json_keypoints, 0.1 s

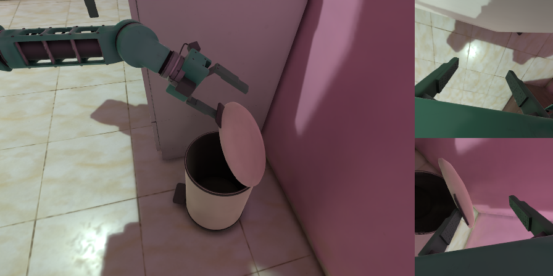R 612 -401 602, 79 -36 -50, 46 -21 87, 104. L 327 -37 694, 0 0 -100, 0 -100 0, 104. Camera 429 -801 1009, 20 59 -78, 96 -26 5
{"right": {"points": [517.3, -357.8, 662.5, 583.6, -387.7, 548.6, 640.1, -413.7, 655.9]}, "left": {"points": [326.9, -36.7, 813.9, 326.9, -98.6, 693.9, 326.9, 25.4, 694.0]}}

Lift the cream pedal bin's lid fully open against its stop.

{"right": {"points": [558.3, -376.8, 687.8, 631.5, -409.9, 579.2, 681.1, -432.9, 690.5]}, "left": {"points": [327.7, -36.9, 814.1, 327.7, -98.9, 694.1, 327.7, 25.1, 694.1]}}
